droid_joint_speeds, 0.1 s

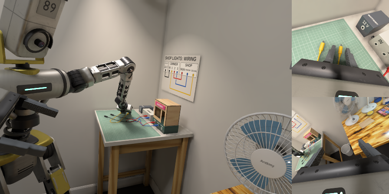R joints 28 36 5 144 -102 88 27, 370 -135 1090, 55 72 -43, 64 -69 -32, 110. L joints 129 55 117 104 3 -33 35, 50 738 837, -14 76 -64, 98 18 0, 31. Torso joints 373. Base. Camera 704 -347 1256, -41 88 -21, 89 44 9

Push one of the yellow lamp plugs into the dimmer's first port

[0.00, 0.00, 0.00, 0.00, 0.00, 0.00, 0.00, 0.00, 0.00, 0.00, 0.00, 0.00, 0.00, 0.00, 0.00, 1.00, 0.000, 0.000, 0.000, 0.00]
